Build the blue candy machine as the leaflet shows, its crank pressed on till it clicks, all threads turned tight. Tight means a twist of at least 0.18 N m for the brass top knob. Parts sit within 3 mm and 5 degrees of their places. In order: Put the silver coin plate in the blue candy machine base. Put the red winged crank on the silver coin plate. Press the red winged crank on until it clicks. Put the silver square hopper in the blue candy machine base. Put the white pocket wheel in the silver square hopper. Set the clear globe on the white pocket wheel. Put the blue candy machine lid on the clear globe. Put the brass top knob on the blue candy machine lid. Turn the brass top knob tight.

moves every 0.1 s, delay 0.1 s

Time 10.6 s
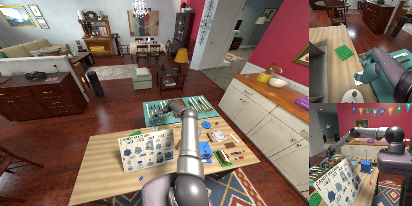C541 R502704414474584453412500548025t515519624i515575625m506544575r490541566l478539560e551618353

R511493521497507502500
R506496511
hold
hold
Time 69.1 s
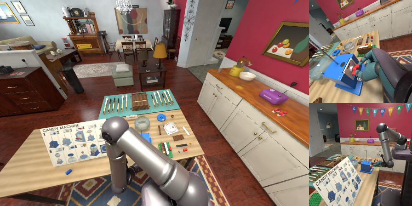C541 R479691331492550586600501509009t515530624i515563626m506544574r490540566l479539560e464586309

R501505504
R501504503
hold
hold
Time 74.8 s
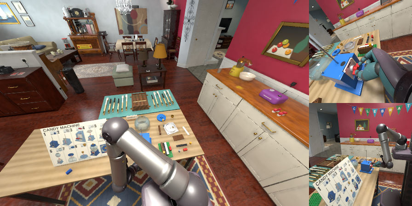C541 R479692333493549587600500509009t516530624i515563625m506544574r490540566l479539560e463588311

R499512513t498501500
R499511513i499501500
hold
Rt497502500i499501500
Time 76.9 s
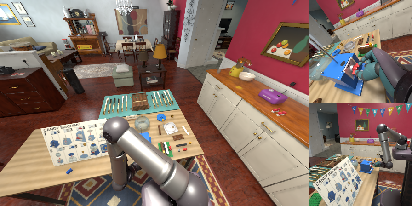C541 R479692335493549587600499509009t515530624i515563625m506544574r490540566l479539560e463588313

hold
Rt495503499
hold
Ri498503501
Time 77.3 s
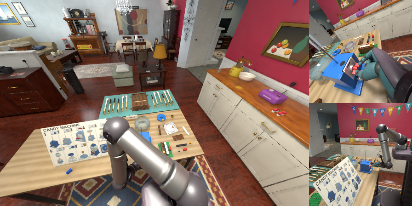C541 R479692336493549587600499508008t515531625i515563626m506544574r490540566l479539560e464588312

hold
hold
R500509510t495502499
R500507509
R500505507
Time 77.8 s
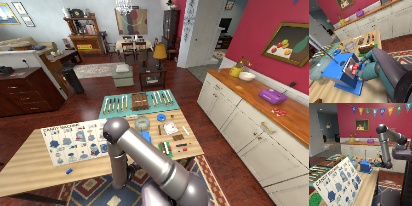C541 R479692336493549587600499508008t515531624i515563626m506544574r490540566l479539560e464588312

R501503505
R501501504i499503500
R501500503
R501501502t498500500
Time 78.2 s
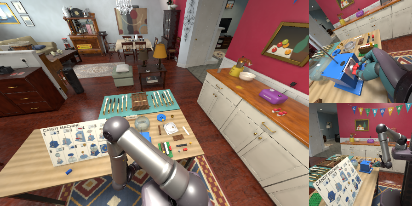C541 R479692335493550587600500508007t512532624i515563626m506544574r490540566l479539560e464587311

Rt499499500
Rt500499500i499502500
Rt501498500
hold
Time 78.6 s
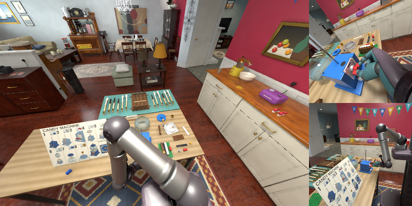C541 R479692335493550586600500508007t512532624i515564625m506544574r490540566l479539560e465587311

Rt502498501
R501501501500501501500t502498501
R500501501500504502500
R500502502500505503500t502497501
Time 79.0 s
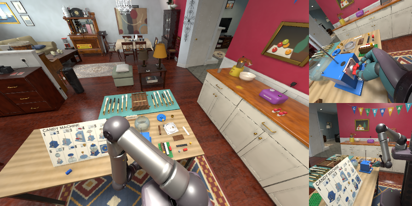C541 R479692335493550586600500508008t513531624i515564626m506544574r490540566l479539560e464587311

R500504504t503498501i499501500
R500506507t503497501
R500508509i499500500
R500509511t503497501
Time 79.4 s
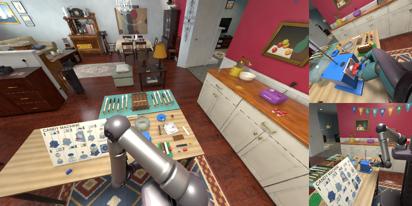C541 R479692335496550587600502504008t514531624i515564625m506544574r490540566l479539560e465587312

R499511513t503497501i499500500
R499511514
Rt502497501
hold
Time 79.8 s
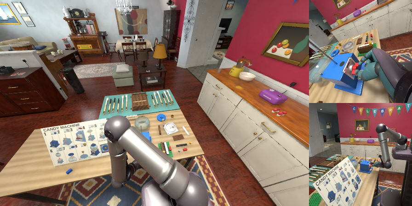C541 R479693336495549587600502504008t516531624i515564625m506544574r490540566l479539560e465588313

hold
Rt499497501
Rt497496501i499500500
Rt496495502i500499500
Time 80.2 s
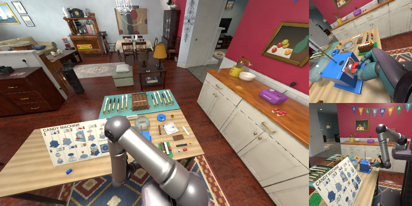C541 R478693337495549587600503505007t520533624i515564625m506544574r490540566l479539560e465588313

Rt494494502
R501506507t493494502
Rt492493501
R501505505t491493501
R501500499t490493501
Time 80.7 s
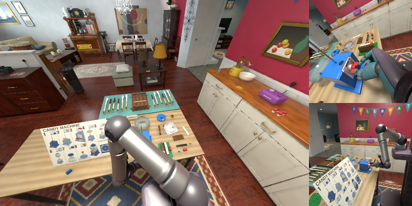C541 R478693337495549587600503504007t520532624i515563625m506544574r490540566l479539560e465588313

R501494493499500499500t489493501
R502486487498497498500t491493500
R505478486498494497500t499499500i500501500
R509472496498490496500t504503499
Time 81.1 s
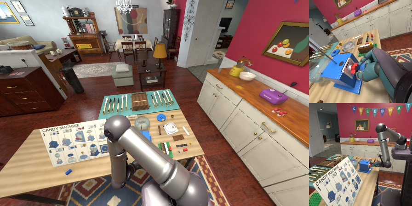C541 R479690334494550586600502506014t509525625i515563625m506544574r490540566l479539560e465586311

R514471513497487495500t505504500
R522472535497483494500t504503499
R529474551496480493500
R535478562495477493500
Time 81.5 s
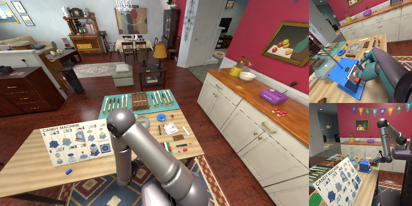C541 R483681340483554583597496522010t514529624i515564625m506544574r490540566l479539560e472576310

R539482565494475493500
R542487565493474493500
R544491562493472492500
R545495559493471491500
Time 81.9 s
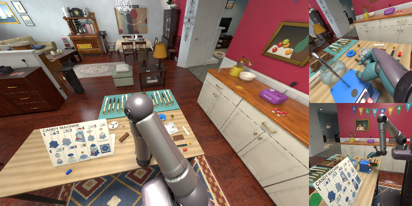C541 R494675362466561571586491549010t515529624i515564625m506544574r490540566l479539560e488564316

R547499556493470491500
R548502553493469490500
R548504550493468489500
R549506546493467488500
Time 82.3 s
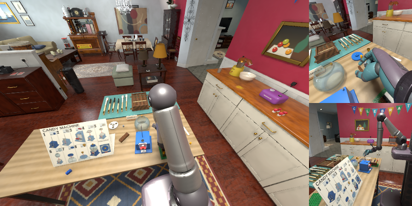C541 R508675380451571551563489577010t515529624i515564625m506544574r490540566l479539560e507559323

R549508542494466487500
R548511538495466486500
R547514534496465485500
R545517530497466485500e538518517
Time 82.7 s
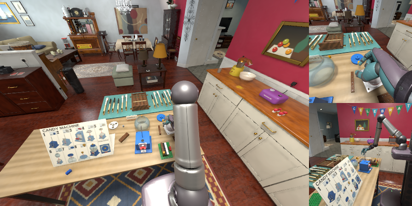C541 R522678394447581525527488596010t515529624i515564625m506544574r490540566l479539560e527559329

R542519526498466484500
R538524521499466484500
R533528516499467484500
R524532510499471486500
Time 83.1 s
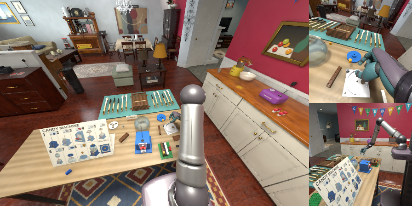C541 R537685402457590504485488598010t515529624i515564625m506544574r490540566l479539560e539567336

R514534505500476488500
R505531501500485492500
R499525499
R497515499500497498500
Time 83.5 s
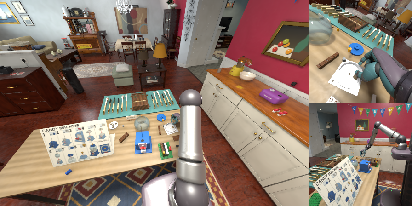C541 R542697404470595494459493591010t515529624i515564625m506544574r490540566l479539560e541580344

hold
hold
hold
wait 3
R499500499
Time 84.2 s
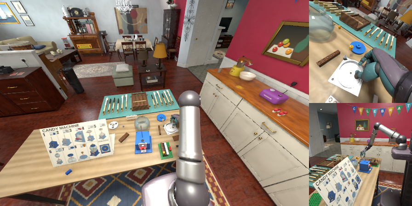C541 R541698404471595493458493590010t515529624i515564625m506544574r490540566l479539560e541581344

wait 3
Ri500501500
Rt500491502i499513501m499501506r500500502
Rt500469501i499536497m498514526r499502518l501499507
Rt500450493i500553488m497549540r497527543l499508531
Rt499450485i505549482m498571529r497570542l494544544
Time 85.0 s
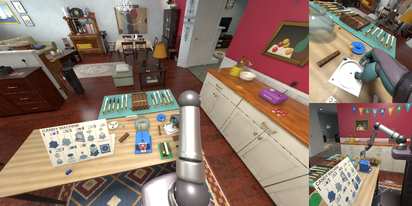C541 R541698404471595493458493590028t515519626i515578626m506546584r490540571l479539561e541581344

Rt499463482i504528486m499567508r498581521l489580520
Rt499481486i505515491m501539495r500559498l492573496
Rt501492493m501520493r501524492
Rt501497497r501512493l500513489
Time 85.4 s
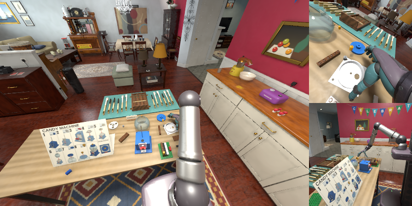C541 R541698404471595493458493590096t514466609i519626609m504622612r487619611l470609597e541581344

R499502499t501504504i501494505m500498504r500501502l502502499
R497507498m500496504r500499503
R495514497m500495504
R493522496t500503501i500497501m500499500
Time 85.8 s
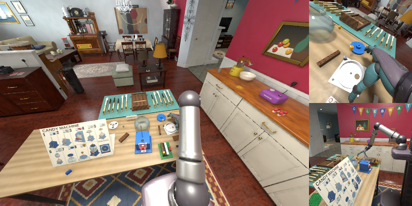C541 R541699404471595493458493590096t515468611i521624612m504625613r488625610l471620589e541582345

R492526496t500509505i500495503m500497501
R492524497t500501501i500499501m500499500
R494519497t500505503i500496502m500498501
R496511498t500511506i500493503m500495502
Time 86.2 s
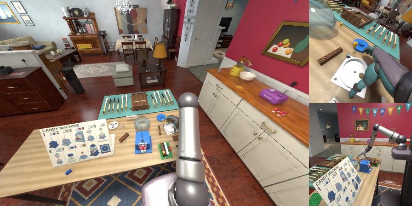C541 R538706403471595493458493590096t515473614i521620614m504623613r488624610l471620589e541586347

Rt500498499i500502499m500501500
Rt500495497i500506497m500502500
Rt500491495i500501501m500498503r500495504l501496504
Rt500495497
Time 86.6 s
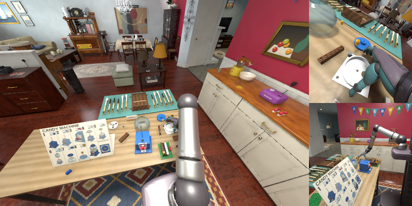C541 R537709402471595493458493590096t515473614i521621614m504623614r488624610l471620589e541587348

Ri500495504m500495504r500495504l501495504
Ri500494504m500495504r500494504l500495504
Ri500494504m500495504r500494504l500496504
Ri500494504m500495503r500494504l500496504
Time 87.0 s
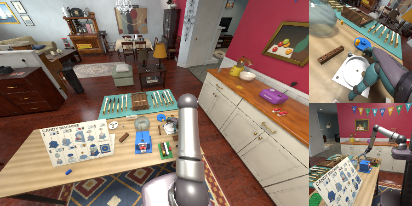C541 R537709402471595493458493590096t515468611i521617618m504618619r488618615l472614595e541587348

Ri500494503m500494503r500494503l500494504
Ri500493504m500494503r500494503l500496503
Ri500494503m500495503r500494503l500492505
Ri500495502m500495502l500495503
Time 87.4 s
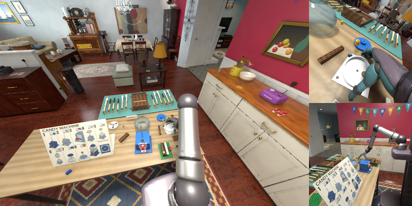C541 R537709402471595493458493590096t515468611i521608623m504610623r488609620l472606601e541587347

Ri500496501m500495501r500495501l500496503
Ri500497501m500495501r500495500l500495502
Ri500493501m500494501r500495500
Rm500494500r500495500l500503499
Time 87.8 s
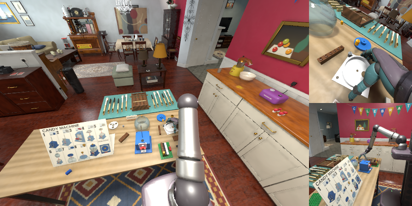C541 R537709402471595493458493590096t515468611i521603625m504604625r488604622l473599605e541587347

Rr500495500l500503499
Ri500497500m500496500r500495500l500497502
Ri500497500m500495500r500495500l500501499
Ri500501500m500495500r500495500l500497501
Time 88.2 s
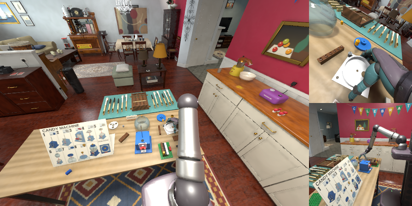C541 R537709402471595493458493590096t515468611i521596626m504598625r488597622l472599605e541587347

Rm500495500r500495500l500498501
Rm500495500r500495500l500504498
Rt500501501m500499500r500498500l500502499
Rt500508505i500495501m500498500l500494503
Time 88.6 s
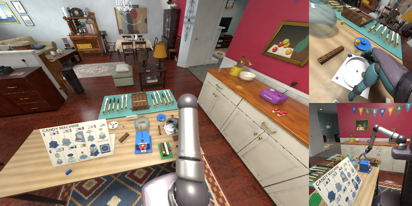C541 R537709402471595493458493590096t515468611i521597626m504593625r488591622l472598606e541587347

Rt501517509i500488501m500496500
Rt501528512i500481501m500491500r499500500
Rt501526509m500490499
Rt500525508i500484500m500488499r500498500l500498501
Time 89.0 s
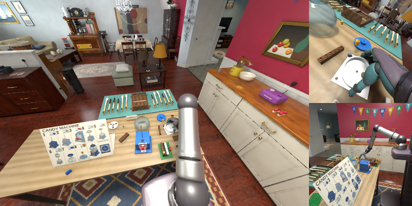C541 R537709402471595493458493590096t516476617i521591626m504592625r488590622l472592608e541587348

Rt499523506i499483500m500486499r500495500
Rt496519504i499479500m500485499r501494500
Rt494518503
Rt492518503i500478500
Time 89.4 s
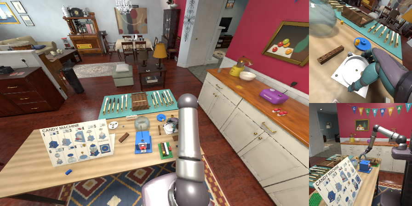C541 R537709402471595493458493590096t519482621i521595626m504594625r487592621l472590609e541587348

hold
Rt492517503
Rt491516503
R503502500
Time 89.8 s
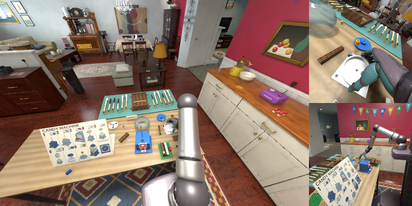C541 R537709402471595493458494590096t518482621i521595626m504594625r487592621l472590609e541587348

R508502502
R513502503t491515503r501493500
R516502504
R515497503
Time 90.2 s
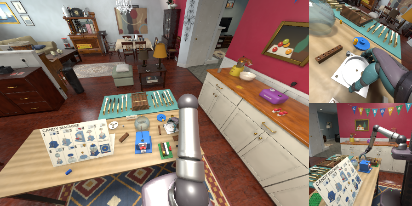C541 R540709403471595493458494590096t516481621i521594626m504594625r487592621l472590609e542588348

R512490503t491514502
R508481501501502500500
R504474500502505500500
R500467498502511498500t496513502
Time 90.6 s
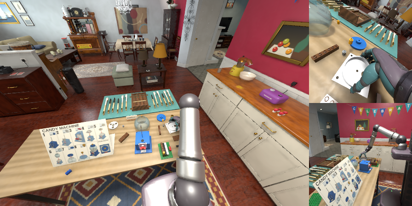C541 R543705404471595494459493591096t512482620i521593626m504593625r487593622l472590609e543587347

R498462497502518496500
R495455495502525493500
R492451491502530492500t498512503
R488449487501533491500
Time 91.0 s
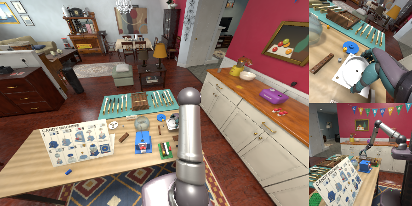C541 R543692404475597502479492598096t512482620i521593626m504593625r487592622l472590609e538574340

R484449484500534491500t499512503i499479500
R481450481498534491500
R477451479498534491500
R474454477497533492500
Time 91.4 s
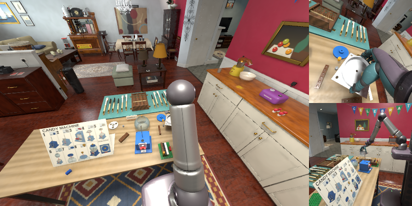C541 R539674400488599510518492598096t514481620i521593626m504593625r487592622l472590609e523556325

R470456476497531493500
R468456475497530495500
R463455473497530496500e459488439
R459454471498530497500t498513503r501493501e471489441
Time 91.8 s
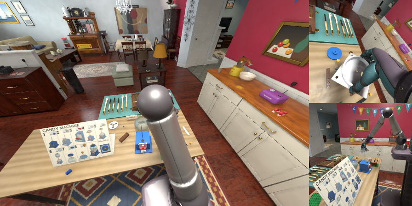C541 R530659392499600509552493585096t515481620i521593626m504593625r487591622l472590609e501549305

R454454469499530497500e482490446
R451455467500529498500e489492452
R447457465501528500500r500495500
R444459464503526502500
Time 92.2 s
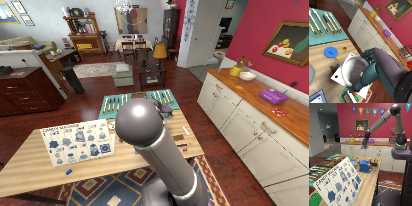C541 R514645381504600507578493563096t516481620i521593626m504592625r488591622l472590609e493546287

R441464463505524503500
R439469463508522503500
R440479463510520503500
R444489466513517504500
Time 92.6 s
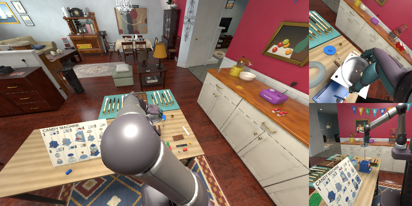C541 R494633368503599512592493538096t516481620i521593626m504592625r487591622l472590609e491545275

R455504473513513504500
R468515481513509503500t496514503m501487500r501496500
R483521490509505502500
R493520495506503501500
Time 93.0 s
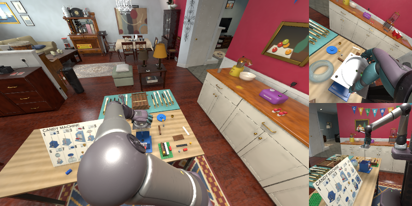C541 R480634360502597526597492522096t516481620i521593626m504592626r488591622l472590609e486548267

R498513498503501501500
hold
hold
hold
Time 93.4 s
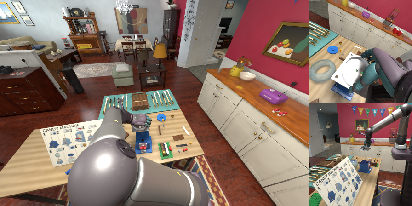C541 R479639359501596529598492521096t516481620i521593626m504593626r488589622l472590609e482551265

hold
hold
R502500500
R503500500
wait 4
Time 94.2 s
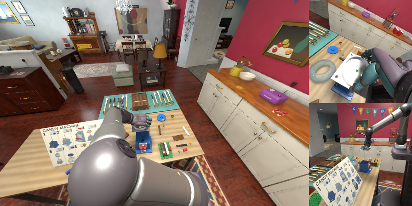C541 R479639360501596529597492521096t516481620i521593626m504593626r488589622l472590609e482550265

R501501499499501500500
R501502500497501500500
R502503500495502499500i500478500r499497500
R502504501494502499500
R502506501495502499500
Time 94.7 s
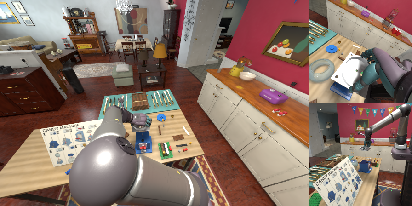C541 R479639360503597525598492520096t516481620i521593626m504593626r488588622l472590609e481551267

R501507500
R501507499
R501506499
R502505499
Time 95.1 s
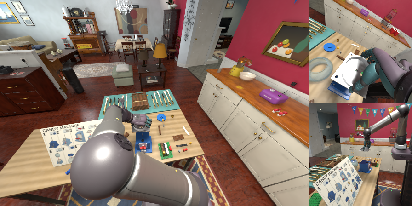C541 R479642360504597522598492518096t516481620i521593626m505593626r487588622l472590609e480552269

hold
hold
R501500499
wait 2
R501508499
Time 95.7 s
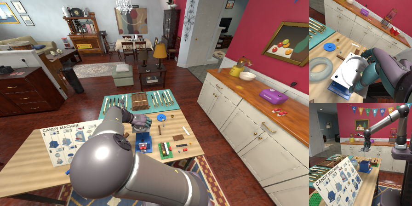C541 R479643360504597522598492518096t516481620i521593626m505593626r487588622l472590609e479553269

R501517499
R501528499
R501535499
R501543499
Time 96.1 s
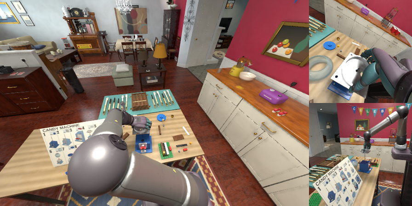C541 R479649360504597522598492518096t516481620i521593626m505593626r487588622l472590609e476555270

R502550499
R501554499
R502554499
R502549499
